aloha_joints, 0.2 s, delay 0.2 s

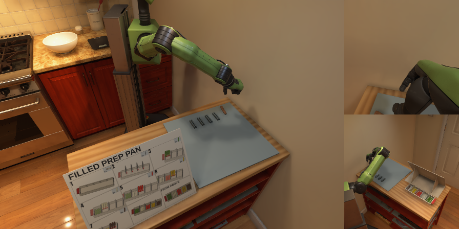R joints -32 130 93 31 133, 536 -335 167, -8 33 -94, 96 28 1, 16, tips 15 25 124, 16 69 125, 6 43 74, -10 40 66. Torso joints 599. Base. Camera 289 -1208 830, -5 72 -69, 100 6 -1
[-0.563, 2.263, 1.629, 0.535, 2.323, 0.17, 0.015, 0.025, 0.124, 0.016, 0.069, 0.125, 0.006, 0.043, 0.074, -0.010, 0.040, 0.066, 0.599, 0.000, 0.000, 0.000]

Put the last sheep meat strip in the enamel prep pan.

[-0.554, 2.270, 1.623, 0.549, 2.333, 0.17, 0.015, 0.025, 0.124, 0.015, 0.069, 0.125, 0.006, 0.043, 0.074, -0.010, 0.040, 0.065, 0.551, 0.000, 0.000, 0.000]
